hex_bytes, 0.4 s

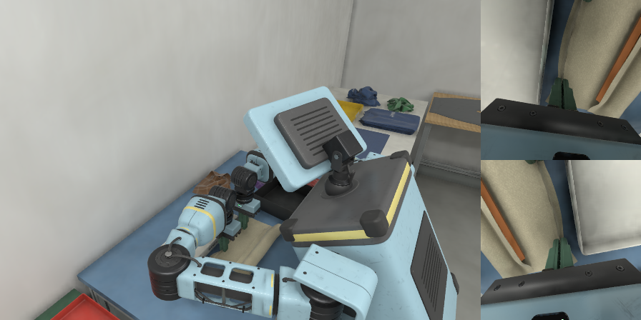R 6 808 908, -1 100 -1, -84 0 55, 2. L -62 808 798, 0 100 0, 84 0 -54, 2. Base. Camera 821, 0 50 86, 100 1 0

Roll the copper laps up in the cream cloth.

8047D47AA800800800F887F782079C7E9809803F6E800800800
